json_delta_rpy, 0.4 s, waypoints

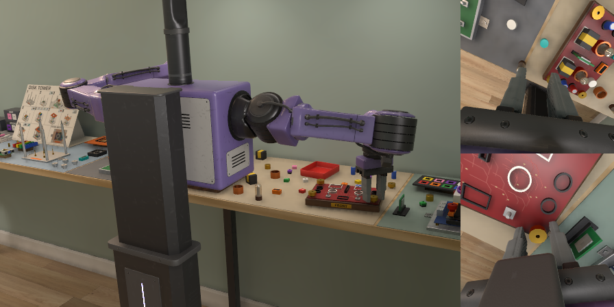R 393 -408 47, 0 0 -100, 75 -67 0, 35. L 385 289 182, 0 0 -100, 32 -95 0, 32. Base. Camera -993 -823 600, 80 53 -28, 53 -84 -5

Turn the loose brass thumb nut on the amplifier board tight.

{"right": {"position": {"x": -0.1, "y": 0.1, "z": 0.1}, "rotation": {"roll": -0.3, "pitch": 0.5, "yaw": 62.7}}, "left": {"position": {"x": 0.0, "y": 0.1, "z": -0.1}}}
